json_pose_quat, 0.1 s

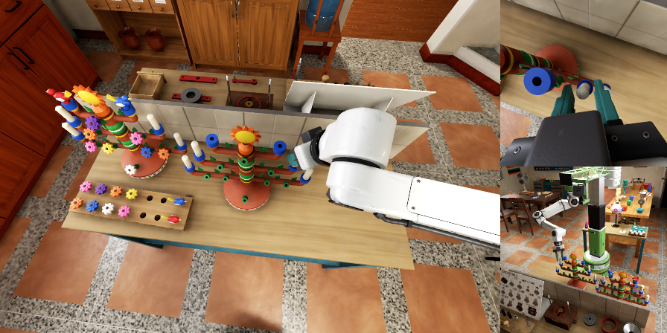R 787 191 265, 31 29 -91, 69 -72 0, 32. Base. Head 20 63. Camera 502 217 719, 43 16 -89, 35 -94 0
{"arm": {"position": [0.787, 0.191, 0.265], "rotation": [0.081, -0.907, -0.362, -0.201], "gripper": 0.032}, "base": [0.000, 0.000, 0.000], "head": [0.352, 1.100]}

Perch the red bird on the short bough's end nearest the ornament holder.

{"arm": {"position": [0.773, 0.184, 0.281], "rotation": [0.079, -0.910, -0.354, -0.201]}}
